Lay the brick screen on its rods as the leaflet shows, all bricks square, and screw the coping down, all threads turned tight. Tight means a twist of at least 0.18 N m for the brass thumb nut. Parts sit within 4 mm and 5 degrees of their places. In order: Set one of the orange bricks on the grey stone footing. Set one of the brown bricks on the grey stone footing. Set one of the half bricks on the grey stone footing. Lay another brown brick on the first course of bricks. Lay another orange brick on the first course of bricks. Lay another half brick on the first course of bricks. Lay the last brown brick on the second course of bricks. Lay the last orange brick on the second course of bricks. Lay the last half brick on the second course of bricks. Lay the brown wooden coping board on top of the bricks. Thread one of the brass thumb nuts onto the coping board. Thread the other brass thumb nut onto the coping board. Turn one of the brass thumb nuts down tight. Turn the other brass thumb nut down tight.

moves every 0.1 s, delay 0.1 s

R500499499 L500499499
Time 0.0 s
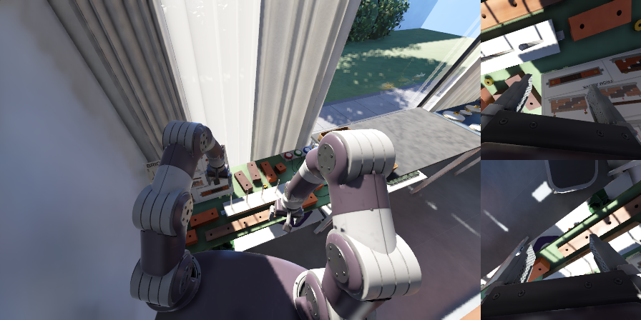C548 R546674321500600501401500511094e549551298 L477678371500600501401500512094e469567327

B501498505
B505493516
B511487532
B516481547
B519476558
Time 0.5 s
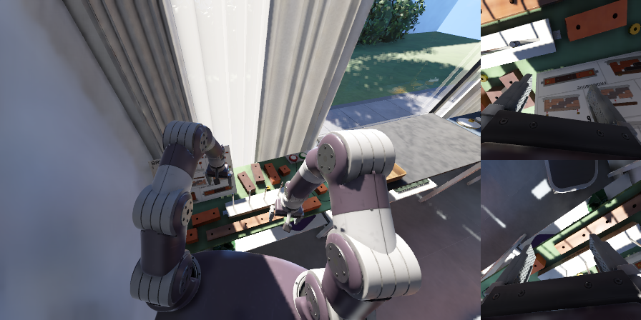C547 R547674321500600501401500511094e550551299 L478678372500600501401500512094e470567328

B522472566
B524471570
B524472570
B522474566
B519477557
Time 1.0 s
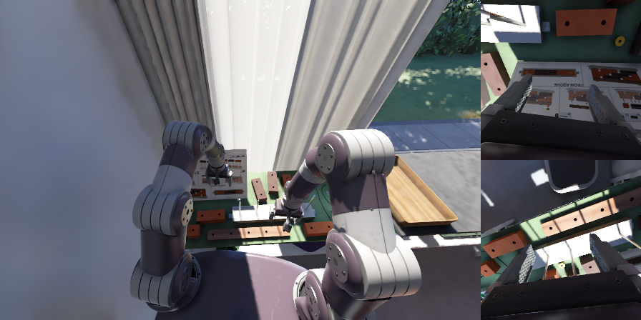C547 R546674321500600501401500511094e548551298 L477678371500600501401500512094e469567327

B515481545
B510487531
B504494515
hold
hold
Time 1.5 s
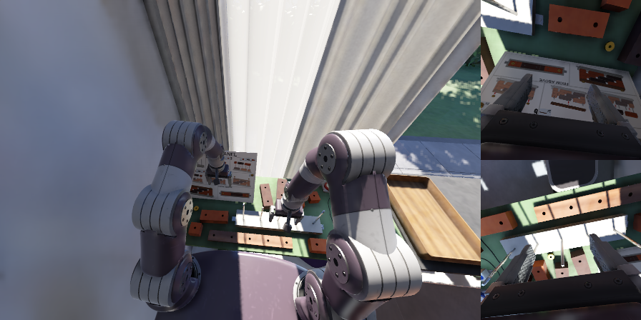C548 R546674320500600501401499511094e548551297 L477678370500600501401500512094e468566326

hold
hold
hold
hold
hold
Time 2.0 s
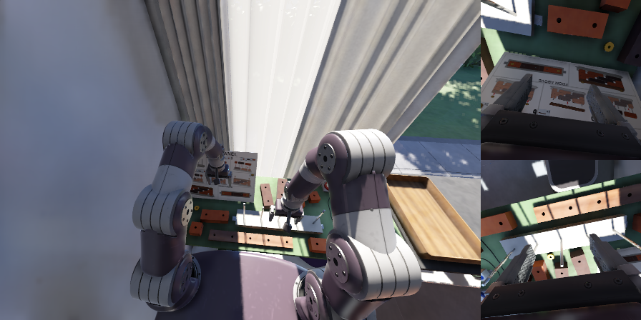C548 R546674321500600501401500511094e549551297 L477678371500600501401500512094e469567327

hold
R508499510500500500497 L487504493500500500497
R518499523500500500492 L472511487500500500492
R527500535 L458517482500501500500
R534500544500499499494 L449520478500501500496
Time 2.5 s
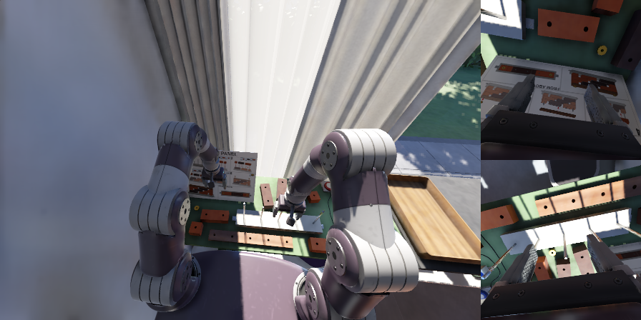C547 R551674328499600500401499511086e552552300 L469681368500600501401500512086e466567327

R538501548 L444521475
R538504549501500499495 L442522474501501500495
R537513547501500500500 L442522474
R536522545501499499496 L443522474500501501496
R533532541 L447522476
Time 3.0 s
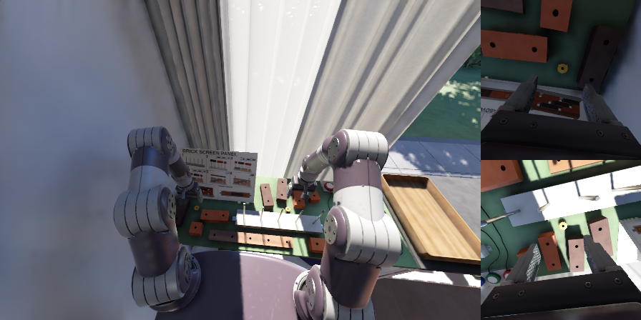C548 R570678353499600500401499511071e563562312 L439693355501600501401501514073e447571327

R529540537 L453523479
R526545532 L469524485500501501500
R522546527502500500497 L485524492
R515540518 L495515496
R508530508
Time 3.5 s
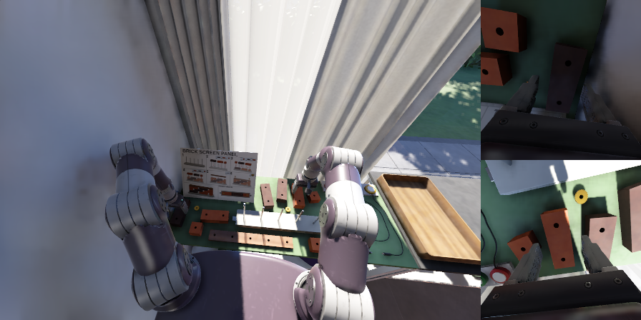C548 R584700371499600500400499510068e573588325 L422706347501600501401501515073e431581326

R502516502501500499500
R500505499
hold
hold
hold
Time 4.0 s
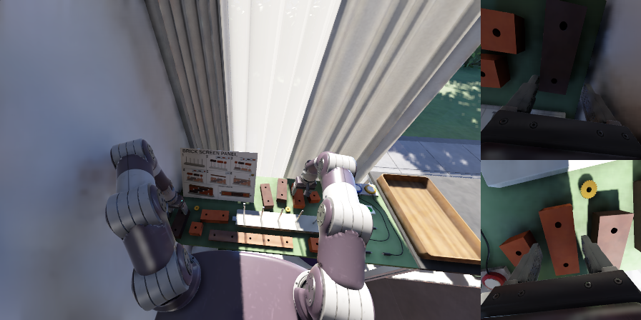C548 R585706372500600500400500510068e574596328 L421707347500600501401500515073e430582327

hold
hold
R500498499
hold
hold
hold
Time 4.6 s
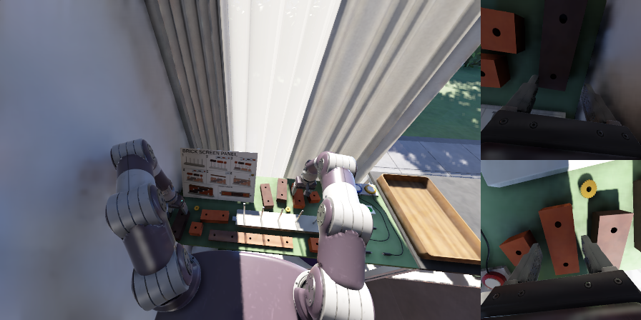C548 R585706372500600501400500510068e574596327 L421707347500600501401500515073e430582327

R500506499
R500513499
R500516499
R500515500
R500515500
